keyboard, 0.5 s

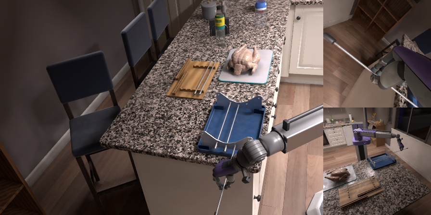R 84 1009 794, 0 100 1, -94 0 33, 2, tips 15 39 122, 24 56 122, 6 56 123, -8 29 69, -17 31 61. Base. Camera 1072, -9 59 80, 99 16 0

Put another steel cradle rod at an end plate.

> d17 f3 w43 i1 l1 x2
